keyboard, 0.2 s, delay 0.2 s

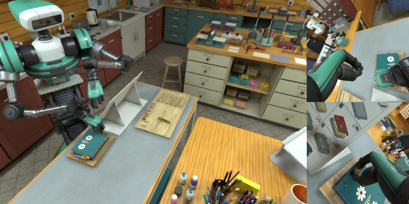R -336 894 864, 0 100 -3, 100 0 -3, 12, tips 14 32 124, 24 57 125, 7 61 125, -10 43 56, -22 42 51. L -301 666 821, 2 100 8, -24 -7 97, 0, tips 15 -42 124, 24 -50 125, 7 -51 125, -10 -41 61, -21 -40 55. Base. Camera 977, 1 61 79, 100 -1 0

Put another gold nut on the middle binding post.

R> x12
